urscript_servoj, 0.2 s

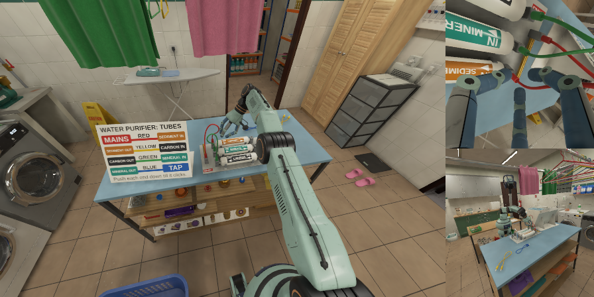R joints 6 69 18 33 97 -87, 669 62 150, -10 55 -83, 17 83 53, 26, tips 0 -21 146, 19 11 146, -18 10 146. Torso joints 294. Base. Head -12 46. Camera 50 194 687, 68 -14 -72, -20 -98 0
servoj([0.1093, 1.1988, 0.3130, 0.5837, 1.6893, -1.5166])
rq_move(208)
set_thumb([0.000, -0.021, 0.146])
set_index([0.019, 0.011, 0.146])
set_middle([-0.018, 0.010, 0.146])
set_torso([0.294])
set_base([0.000, 0.000, 0.0000])
set_head([-0.2014, 0.7998])

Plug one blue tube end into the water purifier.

servoj([0.1585, 1.0737, 0.5567, 0.6965, 1.5825, -1.2471])
set_thumb([0.000, -0.021, 0.147])
set_middle([-0.018, 0.011, 0.147])
